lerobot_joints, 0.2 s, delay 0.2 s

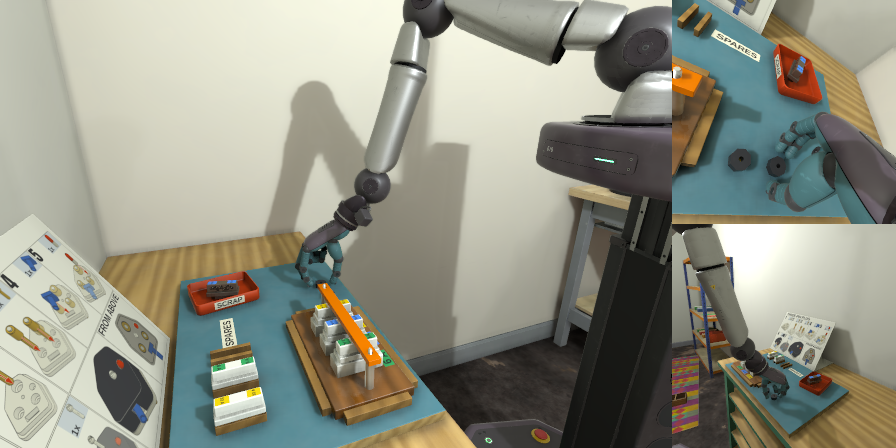R joints 39 74 15 95 -19 -20 -16, 541 -177 799, -1 0 -100, 100 -6 -1, 36, tips 15 21 125, 24 72 126, 6 72 125, -10 40 66, -22 39 60. Torso joints 826. Camera 566 554 1180, -8 -94 -33, -100 8 -1
{"j1.pos": 39.5, "j2.pos": 73.8, "j3.pos": 14.9, "j4.pos": 94.9, "j5.pos": -19.0, "j6.pos": -19.7, "j7.pos": -16.1, "grip.pos": 37, "thumb_x.pos": 15.1, "thumb_y.pos": 21.3, "thumb_z.pos": 124.6, "index_x.pos": 23.8, "index_y.pos": 71.7, "index_z.pos": 125.6, "middle_x.pos": 6.0, "middle_y.pos": 72.0, "middle_z.pos": 125.4, "ring_x.pos": -9.7, "ring_y.pos": 40.3, "ring_z.pos": 66.1, "little_x.pos": -21.6, "little_y.pos": 38.7, "little_z.pos": 59.7, "t1.pos": 826.4}

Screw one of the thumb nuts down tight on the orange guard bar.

{"j1.pos": 39.4, "j2.pos": 74.6, "j3.pos": 14.8, "j4.pos": 94.4, "j5.pos": -19.1, "j6.pos": -20.0, "j7.pos": -16.2, "grip.pos": 23, "thumb_x.pos": 15.1, "thumb_y.pos": 30.3, "thumb_z.pos": 124.6, "index_x.pos": 23.8, "index_y.pos": 61.7, "index_z.pos": 125.6, "middle_x.pos": 6.0, "middle_y.pos": 63.0, "middle_z.pos": 125.4, "ring_x.pos": -9.7, "ring_y.pos": 40.4, "ring_z.pos": 66.2, "little_x.pos": -21.4, "little_y.pos": 38.7, "little_z.pos": 59.7, "t1.pos": 826.4}
